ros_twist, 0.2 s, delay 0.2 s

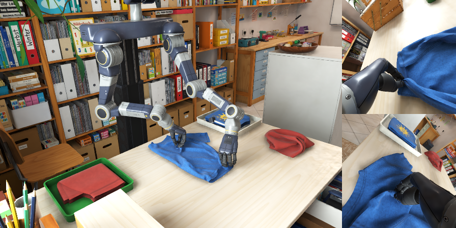R 318 7 23, -1 -4 -100, 29 96 -4, 0, tips 17 42 125, 24 54 126, 4 49 125, -13 47 122, -28 49 109. L 622 17 34, -3 7 -100, -36 93 8, 0, tips 15 -38 126, 22 -51 126, 5 -52 126, -13 -47 122, -28 -49 109. Base. Camera 1236 -836 717, -69 61 -38, 68 74 -5

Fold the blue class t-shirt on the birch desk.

right_twist: {linear: {x: 0.000, y: 0.000, z: 0.000}, angular: {x: 0.00, y: 0.00, z: 0.00}}
right_gripper: {position: 0.000}
right_thumb: {thumb_x: 0.000, thumb_y: 0.000, thumb_z: 0.000}
right_index: {index_x: 0.000, index_y: 0.000, index_z: 0.000}
right_middle: {middle_x: 0.000, middle_y: 0.000, middle_z: 0.000}
right_ring: {ring_x: 0.000, ring_y: 0.000, ring_z: 0.000}
right_little: {little_x: 0.000, little_y: 0.000, little_z: 0.000}
left_twist: {linear: {x: -0.004, y: -0.002, z: 0.002}, angular: {x: 0.00, y: 0.00, z: 0.00}}
left_gripper: {position: 0.000}
left_thumb: {thumb_x: 0.000, thumb_y: 0.000, thumb_z: 0.000}
left_index: {index_x: 0.000, index_y: 0.000, index_z: 0.000}
left_middle: {middle_x: 0.000, middle_y: 0.000, middle_z: 0.000}
left_ring: {ring_x: 0.000, ring_y: 0.000, ring_z: 0.000}
left_little: {little_x: 0.000, little_y: 0.000, little_z: 0.000}
cmd_vel: {linear: {x: 0.000, y: 0.000}, angular: {z: 0.00}}
